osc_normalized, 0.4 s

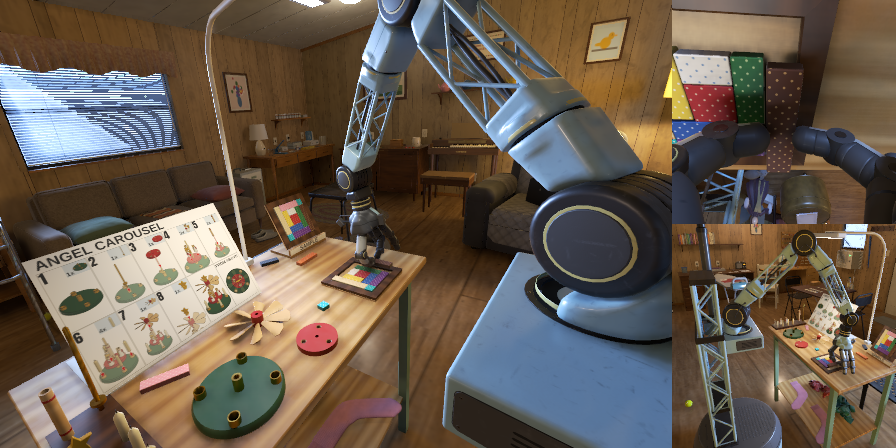R 578 -250 39, -20 -6 -98, 11 -99 4, 17, tips 0 -24 158, 30 106 171, 0 17 160, -30 105 171. Base. Camera 91 484 493, 62 -71 -35, -77 -64 -7

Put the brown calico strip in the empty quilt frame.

[0.005, 0.000, -0.034, 0.069, 0.011, -0.011, 0.97, 0.000, 0.000, 0.000, 0.000, 0.000, 0.000, 0.000, 0.000, 0.000, 0.000, 0.000, 0.000, 0.000, 0.000, 0.000]
